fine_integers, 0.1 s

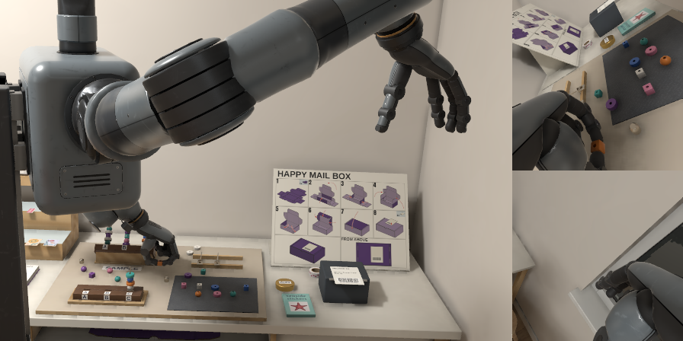R 498 -346 607, 0 0 -100, 100 0 0, 96, tips 17 -13 122, 29 106 123, 6 107 125, -18 107 121. L 315 437 38, 1 0 -100, -100 9 -1, 2, tips 17 -32 107, 25 -56 108, 6 -44 70, -13 -40 61. Base. Camera -92 -1062 782, 40 87 -28, 91 -40 5
49761,-34589,60683,-22207,-22214,8,9600,1683,-1272,12193,2906,10597,12349,560,10700,12461,-1797,10679,12108,31462,43716,3792,-21201,23114,-149,159,1741,-3175,10654,2476,-5594,10836,560,-4375,6956,-1321,-4014,6136,0,0,0

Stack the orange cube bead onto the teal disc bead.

49778,-34602,60673,-22205,-22209,4,9600,1682,-1267,12195,2905,10594,12350,560,10697,12462,-1797,10677,12109,30592,42834,4762,-22891,21479,-196,0,1852,-3720,10474,2478,-5016,10532,560,-4372,6759,-1318,-4012,5974,7,1,2
